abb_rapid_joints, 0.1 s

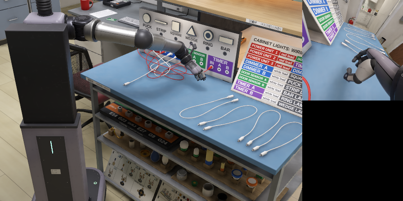R joints 94 113 61 77 46 70 -33, 135 -733 913, 20 -41 -89, -90 -44 0, 12, tips 14 22 91, 14 57 92, 5 36 62, -8 34 56. Torso joints 836. Base. Camera -1522 -434 1796, 85 -2 -52, -2 -100 1
MoveAbsJ [93.7,112.7,60.7,77.0,46.2,69.9,-33.1], vmax, fine, tool0;
g_MoveTo 12.3;
Set_thumb [14.4,21.7,90.6];
Set_index [14.2,57.1,91.6];
Set_middle [5.5,36.2,62.1];
Set_ring [-8.3,34.2,55.7];
Set_torso [835.8];
Set_base [0.0,0.0,0.0];

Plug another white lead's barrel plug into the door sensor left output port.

MoveAbsJ [93.7,112.7,60.7,77.0,46.2,69.8,-33.1], vmax, fine, tool0;
g_MoveTo 12.9;
Set_thumb [14.6,21.7,90.6];
Set_index [13.9,57.8,91.7];
Set_middle [5.4,36.4,62.7];
Set_ring [-8.2,34.2,56.0];
Set_base [-1.3,-1.3,0.0];
